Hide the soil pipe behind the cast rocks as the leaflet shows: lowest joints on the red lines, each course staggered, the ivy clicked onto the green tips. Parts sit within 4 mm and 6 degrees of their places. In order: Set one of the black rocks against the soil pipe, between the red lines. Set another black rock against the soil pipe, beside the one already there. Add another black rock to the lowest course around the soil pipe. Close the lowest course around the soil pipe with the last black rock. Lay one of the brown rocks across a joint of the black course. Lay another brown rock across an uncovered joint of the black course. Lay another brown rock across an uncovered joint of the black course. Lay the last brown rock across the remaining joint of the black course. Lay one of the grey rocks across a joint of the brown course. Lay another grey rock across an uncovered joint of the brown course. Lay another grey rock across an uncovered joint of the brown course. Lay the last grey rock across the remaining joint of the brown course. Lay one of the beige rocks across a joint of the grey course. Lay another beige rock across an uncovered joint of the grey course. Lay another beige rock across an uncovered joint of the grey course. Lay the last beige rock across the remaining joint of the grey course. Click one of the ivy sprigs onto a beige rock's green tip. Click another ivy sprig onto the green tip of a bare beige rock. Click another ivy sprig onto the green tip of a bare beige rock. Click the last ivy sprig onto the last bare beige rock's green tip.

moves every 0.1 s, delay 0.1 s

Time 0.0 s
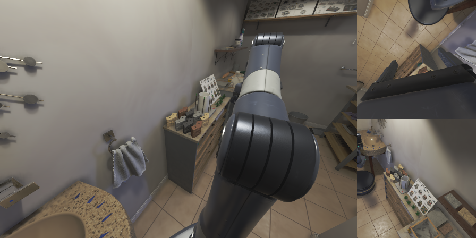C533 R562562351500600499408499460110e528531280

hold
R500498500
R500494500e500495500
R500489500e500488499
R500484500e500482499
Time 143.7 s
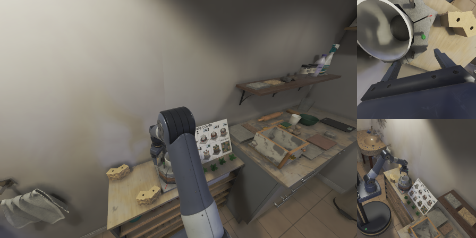C533 R469661383500600500456500410091e499551323

R499482499
R490492499
R478497497
R462500495499497499500
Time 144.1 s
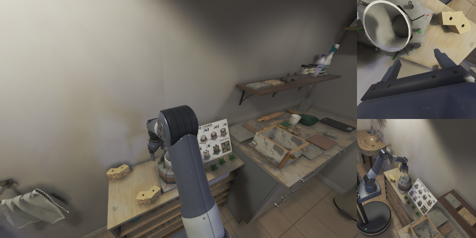C533 R466653382500600500456500410091e500548319

R448500494500491499500
R440500493500480498500
R438500493499468497500
R439502493499460496500
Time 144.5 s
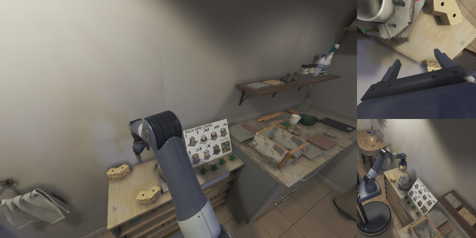C533 R443653380503600500477501403091e489553320

R438506494500455496500
R441515494501456496500
R444524495502457496500
R448533496503460496500
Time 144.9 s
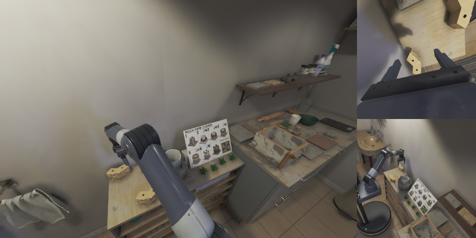C533 R416658377509600503542499409091e472567322

R450540496503462497500
R457541497503466498500
R463540498504468499500
R477528499503479500500
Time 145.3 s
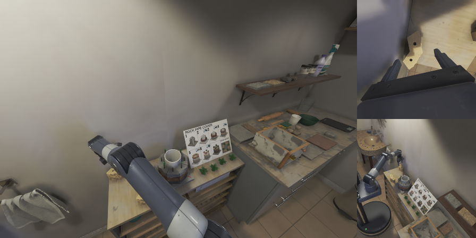C533 R395676375510599513584499445091e457588322

R489518499501489501500
R498508501
R501503501
R501500500
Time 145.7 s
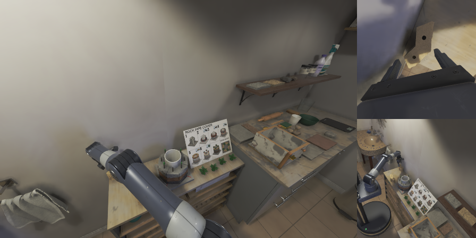C533 R390683375507599515591500459091e452596321

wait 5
R502499500
hold
hold
hold
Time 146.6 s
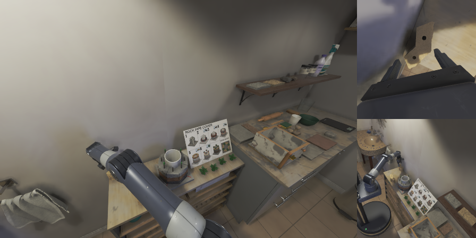C533 R390683375507599515591500459091e452596321

R502503498
R502508498
R502515498
R501520499
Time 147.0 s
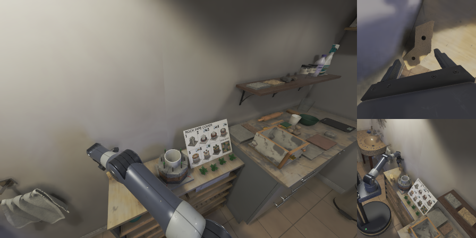C533 R390686375507599515591500459091e452597321

R501516499
R501510500
R501504500
hold
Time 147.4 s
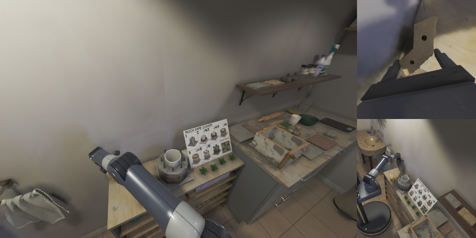C533 R390693375507599515591500459091e451601322

hold
R501499499501500500472
hold
R501498499500500500500
hold
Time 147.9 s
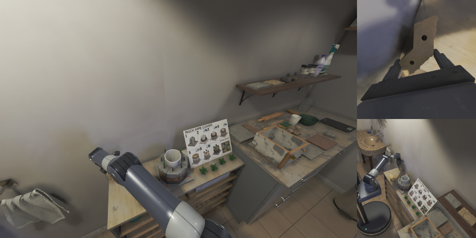C533 R390693375507598516591500459081e451601322

R501497500
R502489500
R505477499500501500500
R514459499500505500500
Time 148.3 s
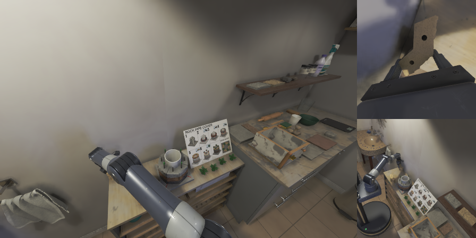C533 R390692374507599516591500459080e452600322

R525446498500509500500
R538441497500513500500
R546446496500515500500
R550452496500516499500
